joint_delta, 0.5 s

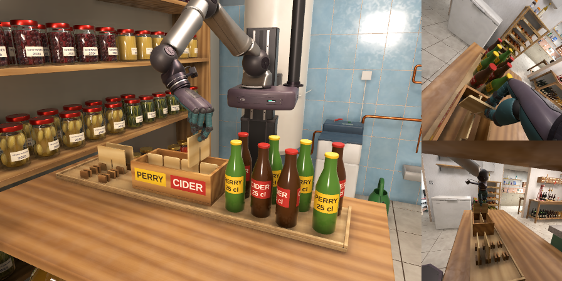R joints 32 54 27 73 18 57 -101, 622 -43 181, 3 -1 -100, 24 97 -1, 0, tips 15 36 125, 24 50 126, 7 52 125, -10 43 56, -22 41 51. Torso joints 765. Camera 1387 251 410, -91 -31 -28, -32 95 0

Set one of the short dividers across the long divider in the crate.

R499536498500496471481501t504520493i499496498m499493496r500500500l500500500
